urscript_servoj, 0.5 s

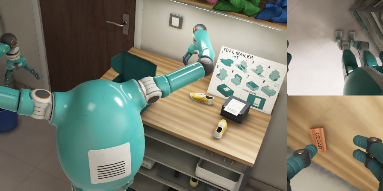R joints 30 94 -12 68 93 -92 -103, 392 -659 993, 7 0 -100, 3 100 0, 52, tips 0 -35 146, 12 34 147, -12 34 146. L joints 98 103 -61 128 -59 92 -35, 315 295 1112, 3 -10 -99, 5 -99 11, 126, tips 0 75 145, 12 -74 147, -12 -74 147. Torso joints 472. Base. Camera -1214 271 2261, 71 -28 -64, -32 -94 6
servoj([0.5178, 1.6350, -0.2180, 1.1824, 1.6204, -1.6088, -1.7895]) # right
rq_move(149) # right
set_thumb([0.000, -0.035, 0.146]) # right
set_index([0.012, 0.034, 0.147]) # right
set_middle([-0.012, 0.034, 0.146]) # right
servoj([1.7163, 1.7941, -1.0601, 2.2421, -1.0300, 1.6088, -0.6050]) # left
rq_move(0) # left
set_thumb([0.000, 0.075, 0.145]) # left
set_index([0.012, -0.074, 0.147]) # left
set_middle([-0.012, -0.074, 0.147]) # left
set_torso([0.472])
set_base([0.000, 0.000, 0.0000])

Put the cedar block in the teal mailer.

servoj([0.8278, 1.4790, -0.3543, 0.8569, 1.4155, -1.6682, -1.9833]) # right
rq_move(150) # right
set_middle([-0.012, 0.034, 0.147]) # right
servoj([1.7170, 1.7960, -1.0595, 2.2439, -1.0287, 1.6088, -0.6048]) # left
set_index([0.012, -0.075, 0.147]) # left
set_base([0.000, 0.000, -0.0001])
